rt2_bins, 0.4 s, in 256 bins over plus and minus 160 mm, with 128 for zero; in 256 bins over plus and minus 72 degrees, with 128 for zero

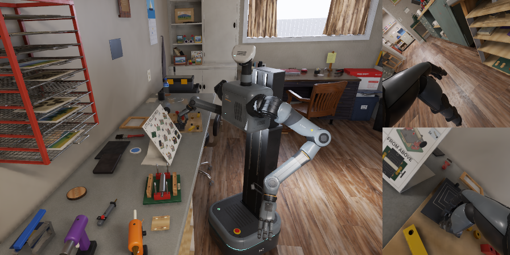R 200 -598 794, 0 0 -100, 90 -44 0, 8, tips 17 33 123, 24 56 124, 6 58 125, -13 52 121. L 239 435 634, 0 0 -100, -71 -70 0, 96, tips 17 13 122, 29 -106 123, 6 -107 125, -18 -107 121. Base. Camera 902 1078 1568, -38 -83 -41, -90 43 -4

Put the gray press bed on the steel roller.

0 127 127 147 124 121 128 255 128 128 128 128 128 128 128 128 128 128 128 128 128 128 128 128 128 128 0 128 128 128 128 128 128 128 128 128 128 128 128 128 128 128
